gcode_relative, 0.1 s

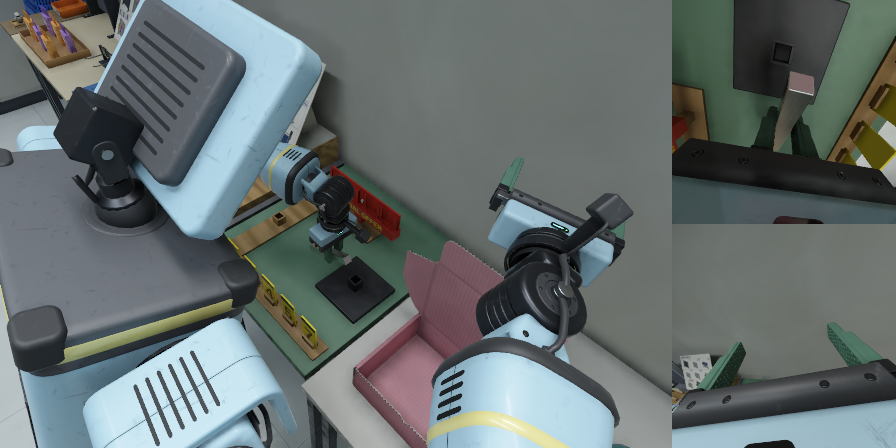R 513 -305 610, 89 44 -7, 43 -89 -13, 110. L 466 118 94, 1 2 -100, -100 -10 -1, 19. Base. Camera 54 -479 974, 40 56 -73, 82 -57 1

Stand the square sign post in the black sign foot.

T2 G91 G1 X1.3 Y-4.8 Z4.3 A-3.9 B-0.4 C0.0 S0.0
